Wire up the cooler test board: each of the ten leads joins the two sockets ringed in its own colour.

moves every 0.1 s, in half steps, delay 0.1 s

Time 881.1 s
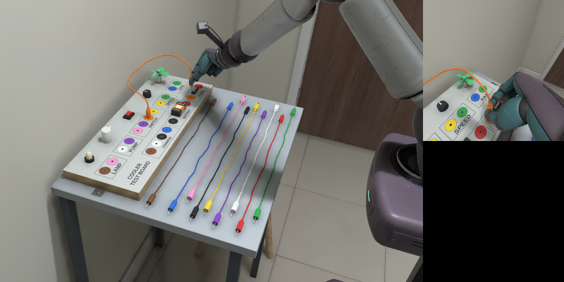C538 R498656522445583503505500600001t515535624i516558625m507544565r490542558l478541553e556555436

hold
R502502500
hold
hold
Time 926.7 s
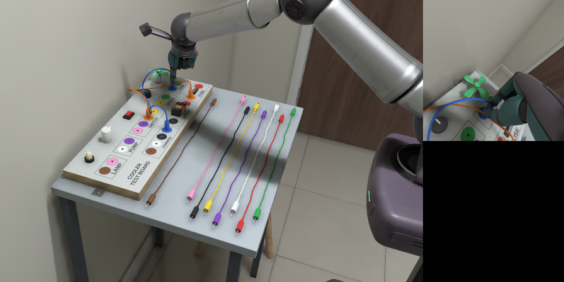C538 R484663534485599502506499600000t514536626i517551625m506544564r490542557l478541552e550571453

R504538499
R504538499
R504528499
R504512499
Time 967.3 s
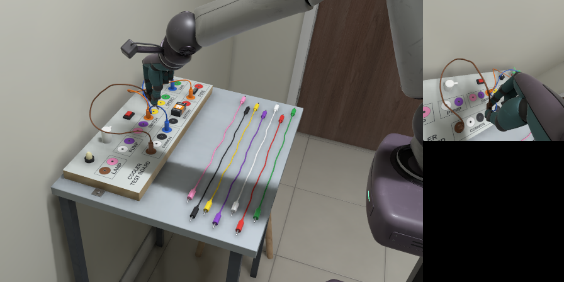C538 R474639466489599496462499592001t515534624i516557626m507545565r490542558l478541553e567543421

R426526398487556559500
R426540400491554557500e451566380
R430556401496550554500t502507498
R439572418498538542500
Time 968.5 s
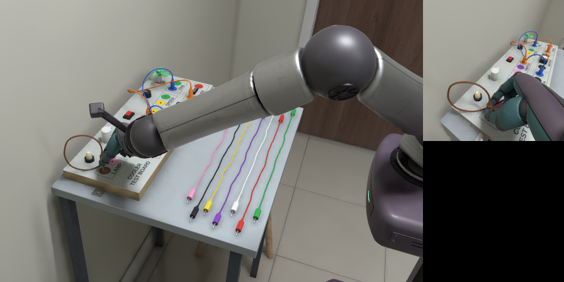C538 R453662439444583504506499600001t515534624i516557626m507545565r490542558l478541553e550569387

hold
hold
R504498503
R503498505
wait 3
R502498500
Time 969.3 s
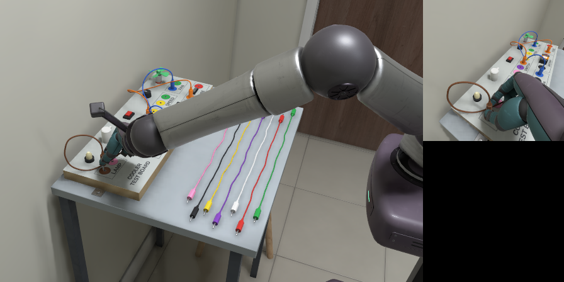C538 R453662440445583504506499600001t515534624i516557626m507545565r490542558l478541553e550569387

R502500498510500501500
R503502496522500501500
R505504495530500500500
R505502495532500501500
R505500497524500502500
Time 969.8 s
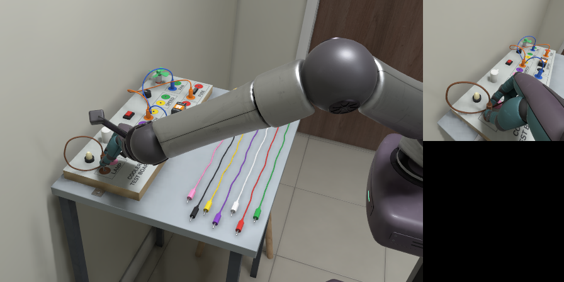C538 R453663440444582512506490599001t515534624i516557626m507545565r490542558l478541553e550573382

hold
hold
hold
hold
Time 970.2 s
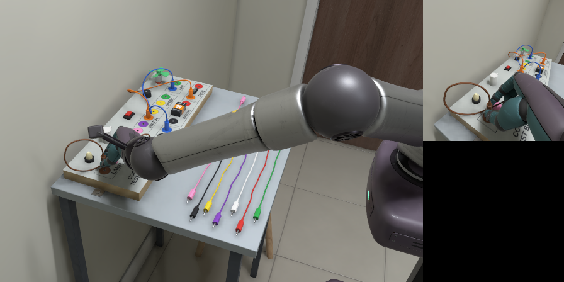C538 R453663439444580520506480598001t515534624i516557626m507545565r490542558l478541553e550578376

Rt501508498i501493498
Rt501509498l500501499
R502502500502500500500
R502504500m500500499
R502506500
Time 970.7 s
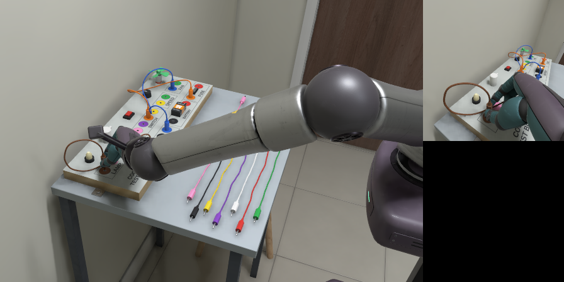C538 R453663439444580521506479598001t515535624i516557626m507545565r490542557l478542552e550579376

R504506503
R504508503
R504510503
R502512500
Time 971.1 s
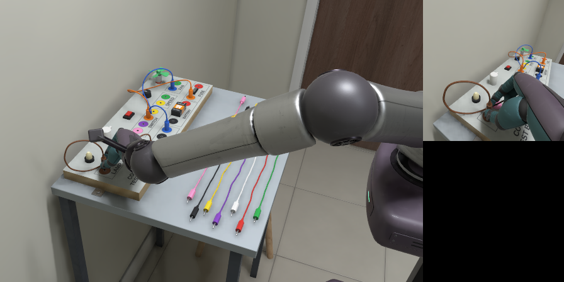C538 R453665439444580521506479598001t515535624i516557626m507545564r490542557l478542552e550580375

R502512500t501509497i502491497r500501499
R502512500t501510496i502489496m500500499
Rt500512496i502488496l500500499
Rt500513496i502486495r500500499
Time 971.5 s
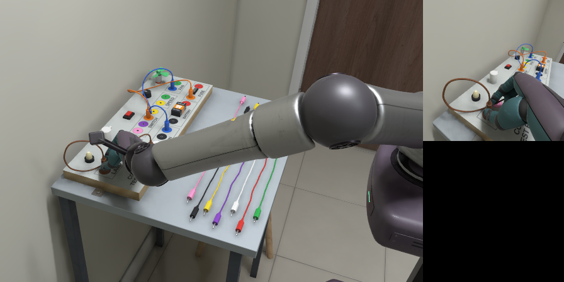C538 R453666439444580521506479597000t516536624i516557626m507545564r490543557l478542552e550581375

Rt500515495i502485494
Rt500516494i502483493
Ri503483493
Rt500512496i502487496
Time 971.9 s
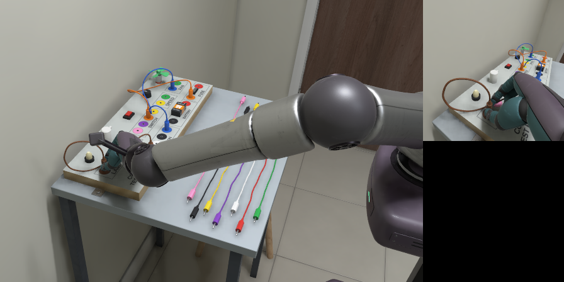C538 R453666439444580521506479598000t516536624i516557625m507545563r490543556l478542551e550581375

Rt500504499i501496499
R502500500t500499500i500501500
Rt500497500i500503499
R502498502498502498500t500496500i499503499
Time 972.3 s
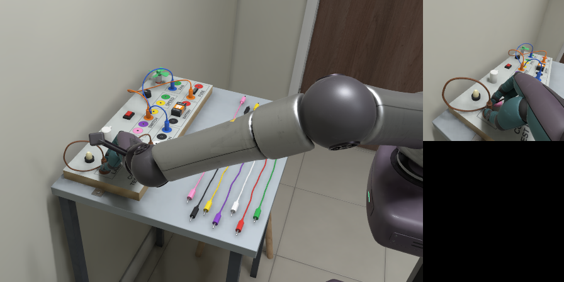C538 R453666439444580521506479598002t516535624i516559626m507545563r490543556l478542551e550581375

R497490504490502484500i499502500
R495480505483504467500t500499500i499502500m500500501r500500501l500500501
R493472507474506456500t499500500m500500504r500500503l501499504
R491470507471506449500t499500500i500501500m500499504r500499503l500499503
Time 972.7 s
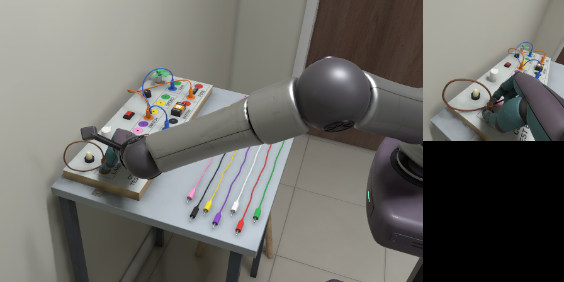C538 R453665440453586518506483598006t516532624i515562625m507545564r490543557l478542552e548578380

R491470505471506447500m500497505r500498506l501498505
R491472505471504449500m499499506l500500503
R495480503479502463500t500499500r500500503l500500502
Rm499501504r500500502l500500502
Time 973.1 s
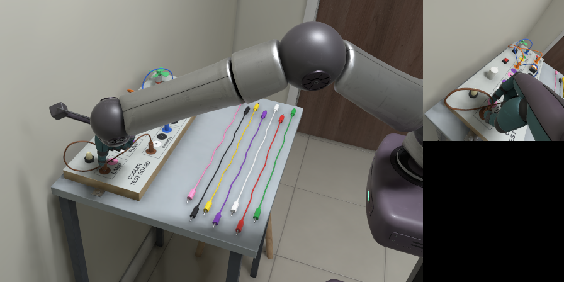C538 R452662440477597506507495600006t515532624i515563625m507542570r490541562l478540556e543573398

Rr500500502
Rm500501502
Rr500500502l501500501
Rr500499501
R502500502t500504500i501495500l501499501
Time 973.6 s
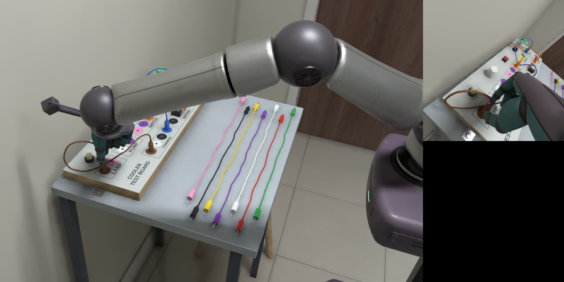C538 R452661440486599501507500600007t515531624i515563626m506544574r490541566l478540559e542575403

hold
R504502503i500495500
Rt500503500i500495500
R504500503t499503500i500495500
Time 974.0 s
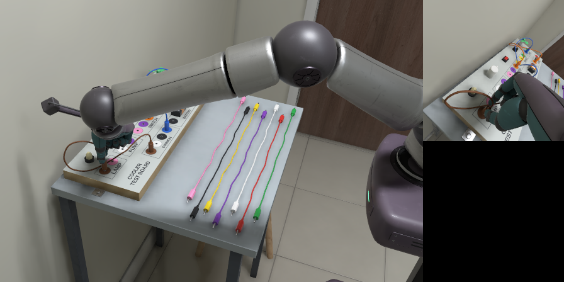C538 R452661440486599501507500600001t515534624i516558626m506544574r490540566l479539560e541575403

Rt500503501i501494500
R502502500
R502510500t501503499i501495498
R502514500t501511496i502488496m500500497r500501498l500501498
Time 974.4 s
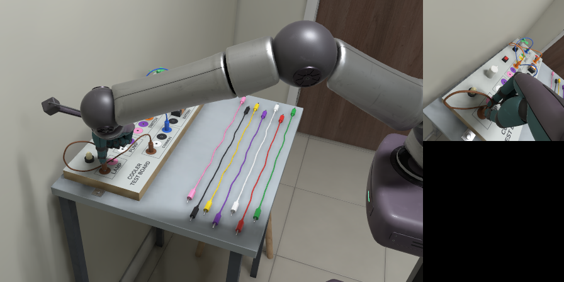C538 R452661440486599501507499600000t515536625i517554626m506544574r490540566l479539560e541575403

Rt501514495i502485495r500500497l501500497
Rm500500497r500500497l501500497
Rm500500497r500500497l501500497
Rm500500497r500500497
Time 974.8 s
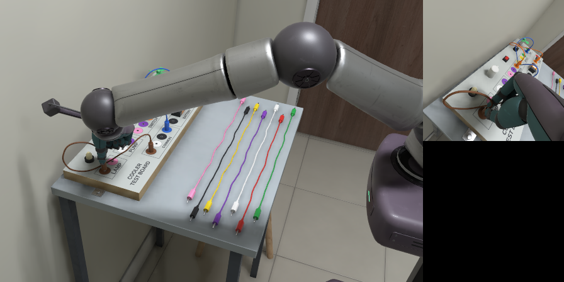C538 R452662440485599502507499600000t515536625i517552626m506544571r490540563l479539556e541575403

Rm500500497r500500497l500500498
R504510501m500500497r500500497l500500498
R506516501
R506522501m500500497r500501497l500501498
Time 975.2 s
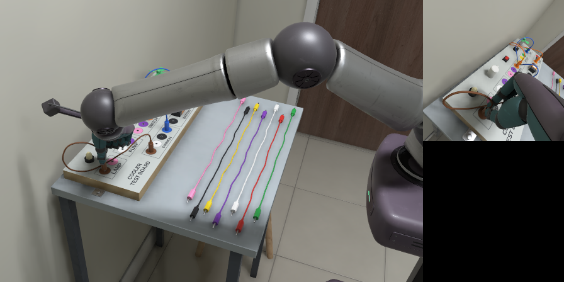C538 R452662440485599502507499600000t515536625i517552626m506544567r490540560l479539554e541575403

R506528501
R506534501m500500497
R504536501m500501498r499501499l500501499
R504536501
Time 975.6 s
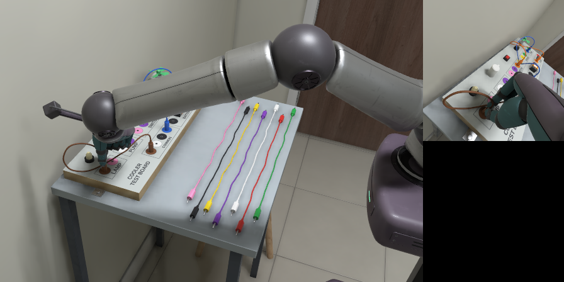C538 R452663440485599502507499600000t515536625i517551626m506544564r490541557l479540552e541576403

R504536501
R504534501r500502499l500501499
R504520501e497506508
R504504501
R504502501
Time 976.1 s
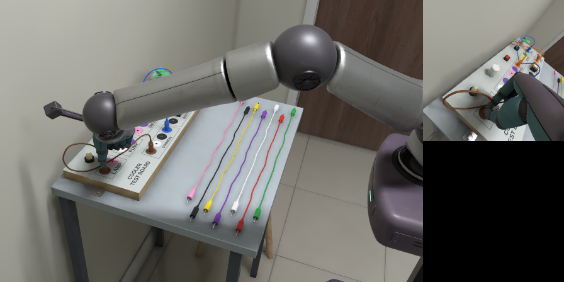C538 R452663440484599502507499600000t515536625i517551626m506545563r490543556l478542551e541576403

hold
hold
hold
R504498501
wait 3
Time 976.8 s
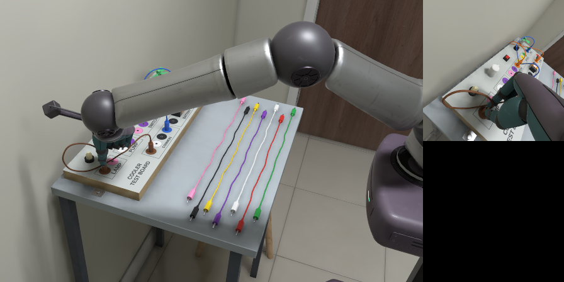C538 R452663440485599501507500600000t515536625i517551626m506545563r490543556l478542550e541575404

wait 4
Ri502488496
Rt501509497i501494497m500499503r500499502l501499502
Rt500500499i499505500m500498507r500498506l501499503
Rt500495500i499511500m500500508r500496507l501498505
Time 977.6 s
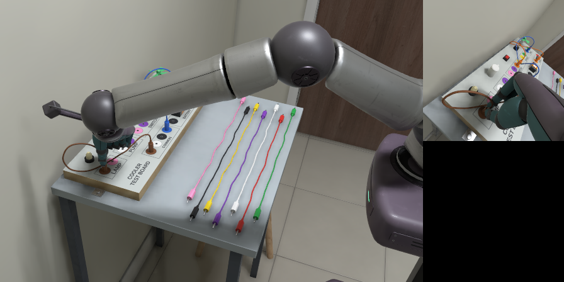C538 R452663440486599501507500600000t515536625i517551626m506545563r490543556l478542551e541575404

R502498502t500494500i499511500m500500508r500499507
Rt500494500r500500504
Rt500498500i499503500m500500502r500500502l500500502
Rm500500501r500500502
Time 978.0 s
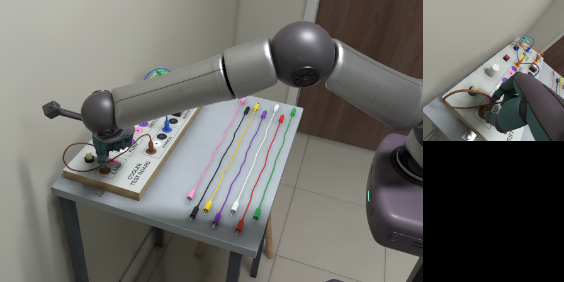C538 R452663440486599501507500600008t515531624i516563625m506544574r490540564l479540556e541575404

R504496501l500500502
R506484499l500500502
R512470498
R527450494
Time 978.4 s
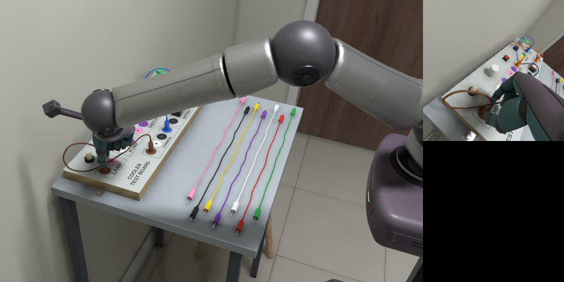C538 R452662440486599501507500600008t515530624i515563625m506544575r490540566l479540558e541575404

R544436488500504500500l500499501
R569428482500520500500
R591432475500538498500
R599444474499558496500
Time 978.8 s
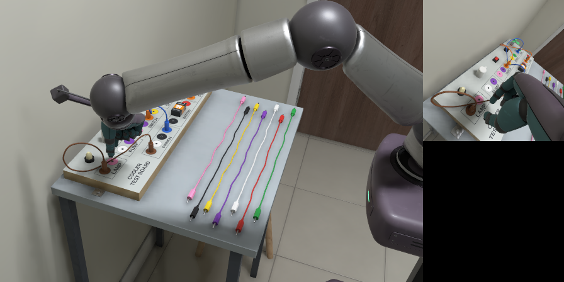C538 R460652438485599502512500599008t515530624i515563625m506544575r490540566l478539560e546566402

R599458474498572490500
R590470479492580483500
R584480482487584478500
R575486485483582475500
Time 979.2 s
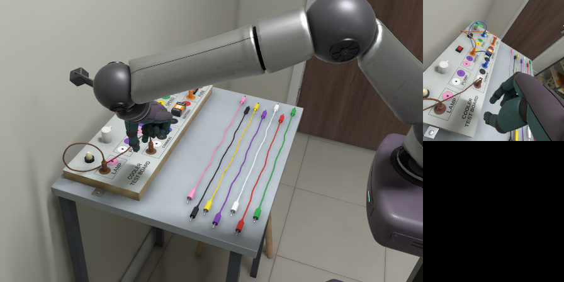C538 R474646434490599505543500590008t515530624i515563625m506544575r490540566l478539560e551561399

R570490488478582474500
R566494490473580476500
R564496493467580477500
R561502495463578478500
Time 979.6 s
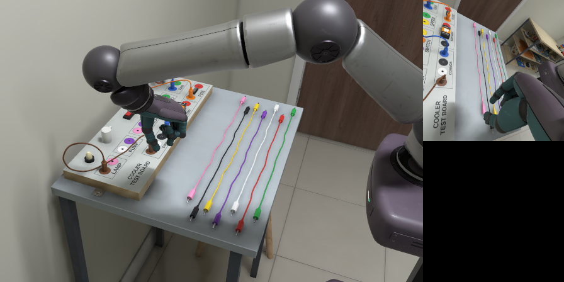C538 R486644432504600496579500561008t515530624i515563625m506544575r490540566l478539560e547565404

R559504497458578482500
R557508498456576485500
R555510500453576491500
R552516502450574497500
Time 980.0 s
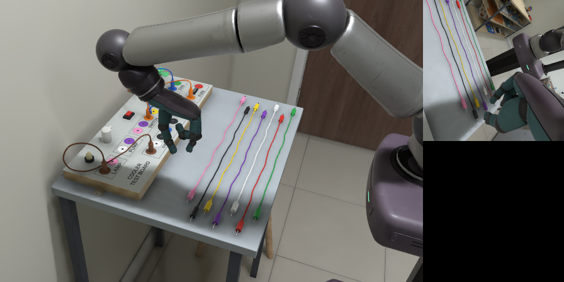C538 R496645430506595469598499518008t515530624i515563625m506544575r490540566l478539560e545565415

R550520503447572500500
R546528505444570508500
R540540506442564512500
R527562510439552517500
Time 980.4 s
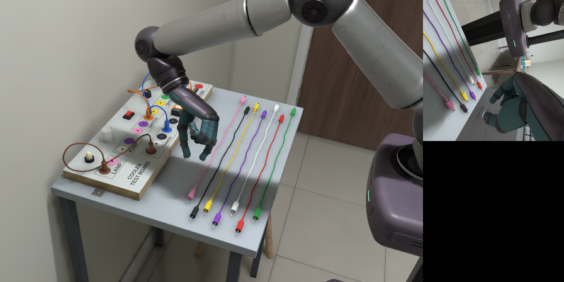C538 R503648429488582444598499478008t515530624i515563625m506544575r490540566l478539560e549561427

R514584514440536519500
R500598514455520518500
R492598513472510512500
R491584507487504508500
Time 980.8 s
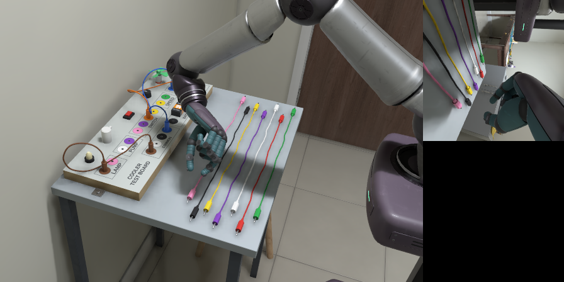C538 R504661430469560426591498459008t515530624i515563625m506544575r490540566l478539560e548566442

R495566503
R500540502498500502500
hold
hold
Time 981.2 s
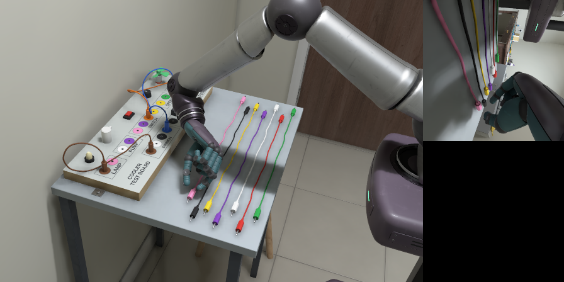C538 R503671431467556424591498459008t515530624i515563625m506544575r490540566l478539560e544576446

R502500500
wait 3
R502500500
R500504500
R500508502502502502500
R500512502
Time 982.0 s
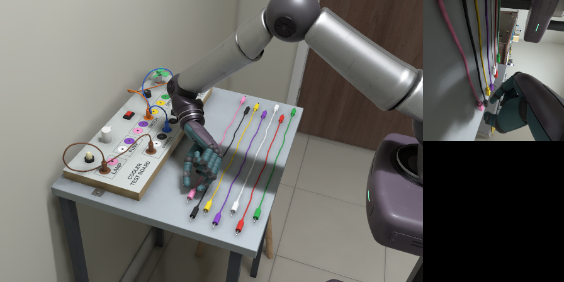C538 R503672431467556424591498459008t515530624i515563625m506544575r490540566l478539560e544577447

R500512502
R502514502
R502514500
R502514500
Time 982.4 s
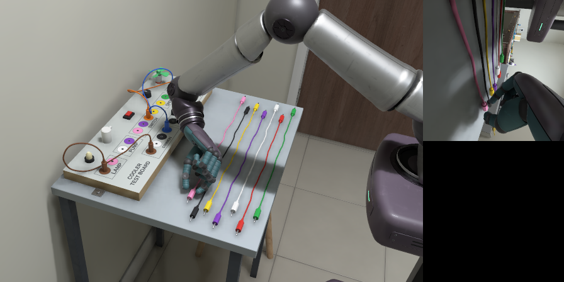C538 R502674431466556425591499458008t515530624i515563625m506544575r490540566l478539560e544578447

R502514500
R502514500
R502510500
hold
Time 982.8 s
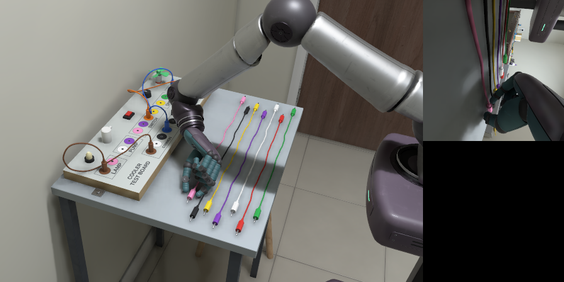C538 R502676431466556425591499458008t514530624i515563625m506544575r490540566l478539560e543580447

R502498500
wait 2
Rt501500500
Rt502500500
hold
Rt501505500i500495500
Ri501495500
Ri501494500
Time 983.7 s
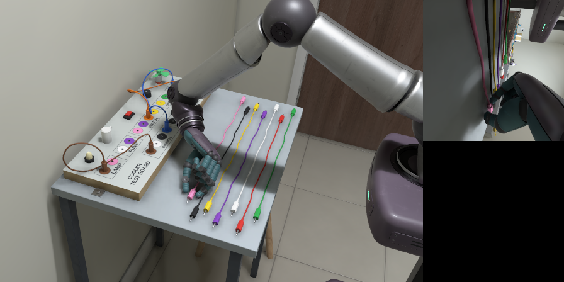C538 R502676431466556425591499458007t515531624i515562626m506544575r490540566l478539560e543580447

Rt501505500i501494500
Rt500502500i500497500
Rt501505498i501494497m500500499r500500499
Rt501510496i502489495m500500497r500500497l501500497
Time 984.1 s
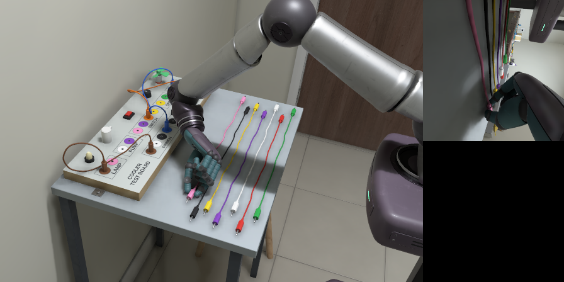C538 R502676431466556425591499458001t515535625i516559627m506544575r490540566l478539560e543580447

Rt501508498i502491497
Rt501506498i501494498m500500497r500500497
Ri501493498m500500497r500500497l501500497
Rt501508497i501492497m500500497r500500497
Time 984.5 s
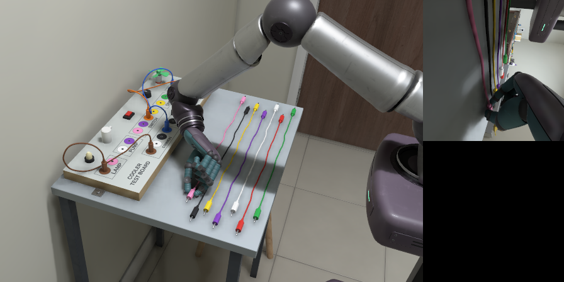C538 R502676431466556425591499458000t515535624i516557625m506544572r490540564l479539557e543580447

Rt501506498i501494498m500500497r500500497
Rm500500497l500501498
Rm500500497r500501498
R502498500m500500497
R502486500
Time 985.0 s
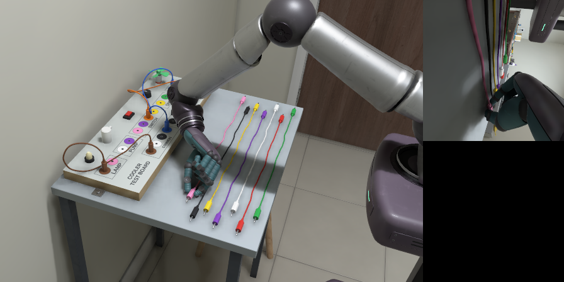C538 R502676431466556425591499458001t515535624i516557625m506544567r490540559l479540553e543580447

R502468500r499501499l500501500
R504442501
R504418501
R505392505511500496500
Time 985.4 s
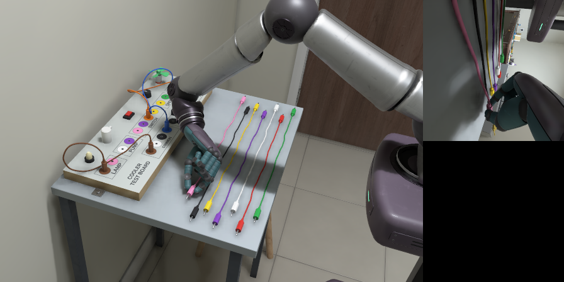C538 R502672431466556425591499458001t515535624i516557625m507544565r490541558l479541553e544577447

R502374512524500489500
R495376521541492482500
R487390530556482476500
R479414535564468475500i501493498r500501500
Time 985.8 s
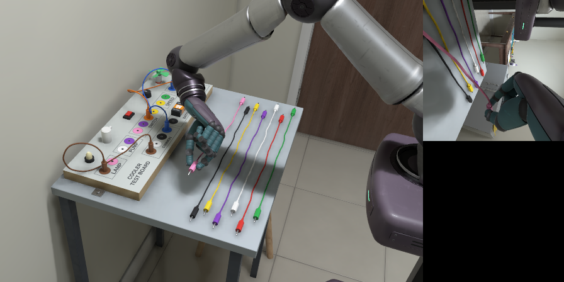C538 R503655433469565431591499458001t515535624i516557625m507544565r490541558l478541553e550564441

R472434538568456478500t500508498i501492498r500501499l500500499
R470452538567446484500t501509497i502490497m500501499r500501498
R468464538564440489500t501511497i502489496m500501498r500501498l500501498
R468472538563436495500t501512496i502488495
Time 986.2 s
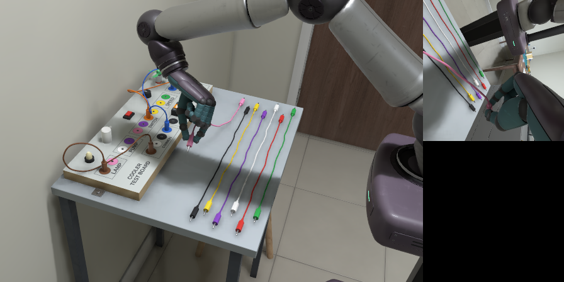C538 R499643440491589455598499478001t515535624i516557626m507544565r490542557l478541552e549562430

R470478538561434501500t501513496i502486495
R470484538558432507500i502487495
R470486538555430510500
R470490540552428516500
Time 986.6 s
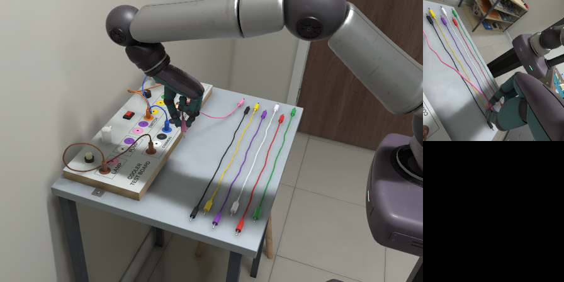C538 R495640447502599487599500514000t515536624i516557625m507545563r490543556l478542551e546564419

R471494542550426519500
R471498544545426525500
R471502546541424526500
R471506548536424530500
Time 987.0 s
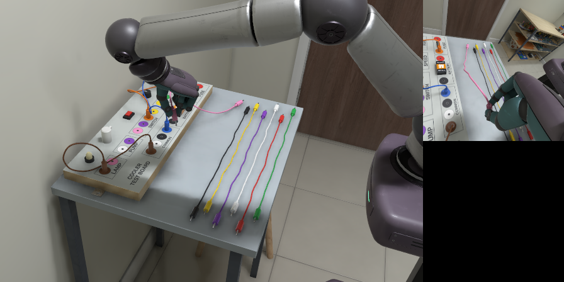C538 R490639454493599512588500547000t515536624i516557625m507545563r490543556l478542551e551558407

R470510552532422531500
R468512554525420534500
R465518556519418533500
R463524557512416528500
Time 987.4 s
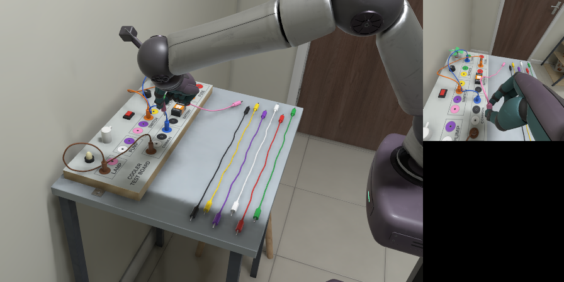C538 R482639464466591523557500582000t515536624i516557625m507545563r490543556l478542551e559551401

R459532559509414524500
R455546560504416515500
R450562561501424508500
R456580552499446504500
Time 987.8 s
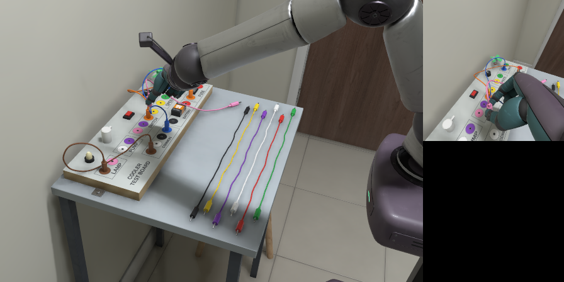C538 R475642471447584510519500598000t515536624i516557625m507545563r490543556l478542551e561549403

R466590539500468502500
R479586521
R490570511
R499546504t502511497i502489496
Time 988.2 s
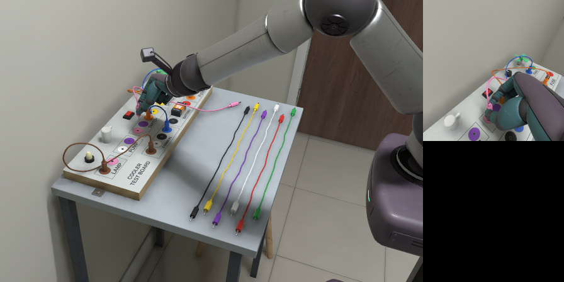C538 R467656479444583494490500599000t515536624i516557625m507545563r490543556l478542551e551558409

Rt501507498i501492497r500501499
Rt501505499i501494498r499500500
R504502503m500499501r500500501l501499501
hold
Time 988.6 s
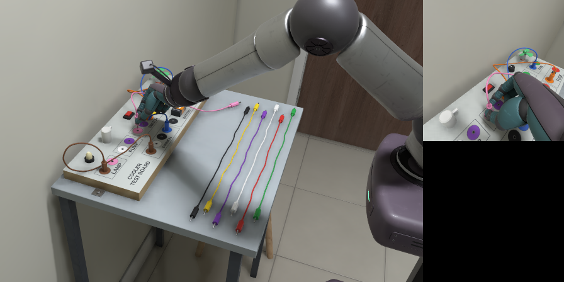C538 R466662479444583494489500599001t515535624i516557625m507545563r490543556l478542551e548563407

Rm500499502r500500501
hold
hold
hold
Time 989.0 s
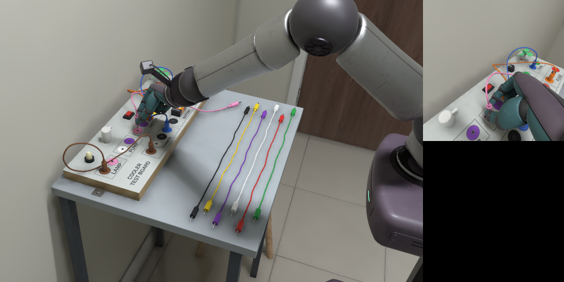C538 R466662479445583494489500599001t515535624i517557625m507544565r490543557l479541552e547563407

Rt500507498i500493498l500500501
R502502502496500499500i501492498
R501504504492500501500t501508498m500501499
R503506507488500500500
